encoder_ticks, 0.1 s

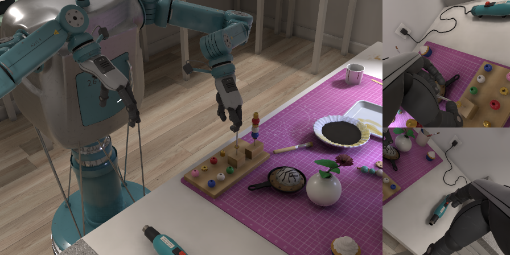R joints 113 48 -69 137 78 -103 84, 429 -164 279, 0 0 -100, 100 0 0, 96, tips 15 -12 123, 21 106 124, 4 106 125. L joints 87 37 -71 111 55 -77 47, 555 97 146, -1 0 -100, -91 41 0, 21, tips 16 -22 106, 17 -72 107, 6 -43 75. Torso joints 200. Camera 1152 -681 828, -56 60 -57, 74 67 -4
3334,2597,1267,3612,2938,873,3009,96,15,-12,123,21,106,124,4,106,125,3033,2472,1244,3313,2668,1171,2580,21,16,-22,106,17,-72,107,6,-43,75,200

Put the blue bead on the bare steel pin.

3335,2597,1269,3612,2940,872,3009,96,15,-12,123,21,106,124,4,106,125,3015,2396,1194,3248,2604,1206,2612,22,16,-22,106,17,-72,107,6,-43,75,199
